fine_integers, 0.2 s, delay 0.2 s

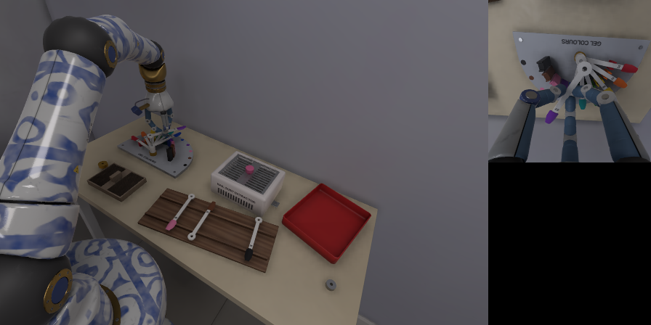R 474 424 848, 2 -2 -100, 19 98 -1, 10, tips 0 -14 147, 10 7 146, -10 7 146. Base. Camera 150 -260 1323, 57 52 -64, 72 -69 9
47378,42412,84800,2934,31100,-237,1006,0,-1445,14676,972,740,14594,-1001,735,14578,0,0,0

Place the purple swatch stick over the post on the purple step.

47384,42454,84341,2930,31101,-232,0,0,-950,14484,761,395,14455,-787,447,14446,-15,-19,0
